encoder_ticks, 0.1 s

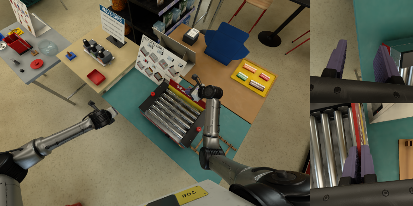R joints 3 3 22 105 34 -83 129, 482 -324 251, 55 35 -75, 54 -84 0, 5. L joints 58 43 -95 109 34 -64 -80, 479 176 249, 41 -5 -91, 29 -94 18, 45. Torso joints 619. Base. Head -17 69. Camera 213 -17 942, 35 -11 -93, -29 -96 0
2087,2082,2300,3238,2436,1100,3517,5,2702,2540,969,3287,2430,1315,1135,45,619,0,0,2048,1853,2831

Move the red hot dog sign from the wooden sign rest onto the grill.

2082,2079,2302,3205,2439,1131,3494,0,2703,2539,969,3287,2431,1315,1135,45,619,0,0,2048,1853,2831
